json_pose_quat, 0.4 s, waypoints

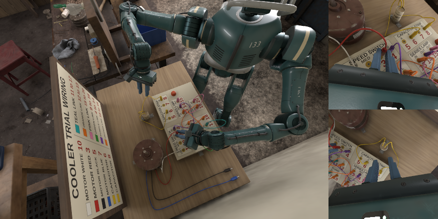R 418 -329 983, 32 -1 -95, 0 -100 1, 25. L 511 -111 852, 0 -76 -65, -100 -2 2, 12. Base. Camera 698 -46 1598, -35 -23 -91, -40 91 -8
{"right": {"position": [0.418, -0.329, 0.983], "rotation": [0.004, 0.987, 0.000, 0.162], "gripper": 0.025}, "left": {"position": [0.511, -0.111, 0.852], "rotation": [0.302, 0.650, -0.633, 0.292], "gripper": 0.012}, "base": [0.000, 0.000, 0.000]}

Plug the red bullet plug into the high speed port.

{"right": {"position": [0.417, -0.329, 0.983]}, "left": {"position": [0.513, -0.109, 0.842], "rotation": [0.302, 0.651, -0.634, 0.289], "gripper": 0.000}}
